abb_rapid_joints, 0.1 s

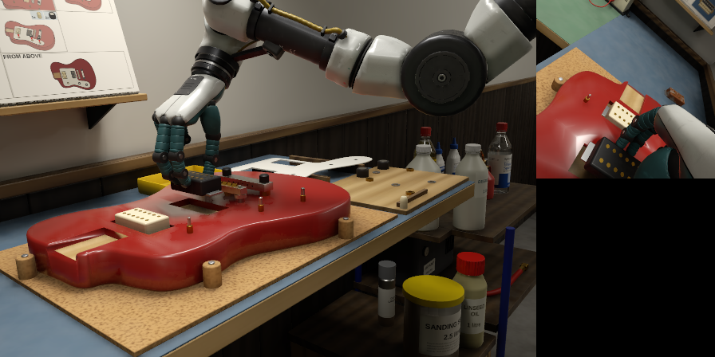R joints 42 7 72 40 -97 -58, 584 -192 99, 0 0 -100, 42 91 0, 33, tips 16 23 125, 24 70 126, 6 70 125, -10 43 56, -22 42 51. Torso joints 441. Base. Camera 276 442 258, 29 -93 -24, -96 -29 -4
MoveAbsJ [42.2,7.3,71.9,40.2,-96.9,-58.2], vmax, fine, tool0;
g_MoveTo 32.5;
Set_thumb [15.6,22.7,124.6];
Set_index [24.1,70.2,125.5];
Set_middle [6.3,70.3,125.1];
Set_ring [-9.8,43.3,55.8];
Set_little [-21.9,41.6,51.3];
Set_torso [441.1];
Set_base [0.0,0.0,0.0];

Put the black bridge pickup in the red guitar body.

MoveAbsJ [41.9,7.3,71.8,39.9,-96.5,-58.5], vmax, fine, tool0;
g_MoveTo 17.8;
Set_thumb [18.0,45.8,118.6];
Set_index [22.6,57.7,122.6];
Set_middle [6.2,60.0,122.1];
Set_ring [-9.9,42.6,55.7];
Set_little [-21.2,40.7,52.1];
Set_base [0.0,-0.1,0.0];
